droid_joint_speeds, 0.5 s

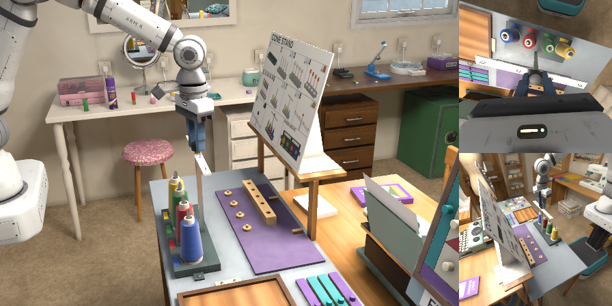R joints 18 25 98 0 58 146, 568 -163 274, 0 0 -100, -28 96 0, 26. Torso joints 504. Camera 355 -1150 671, 27 88 -39, 95 -30 -3

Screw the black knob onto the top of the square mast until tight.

[0.00, 0.00, 0.00, 0.00, 0.00, 0.66, 1.00, 0.000]
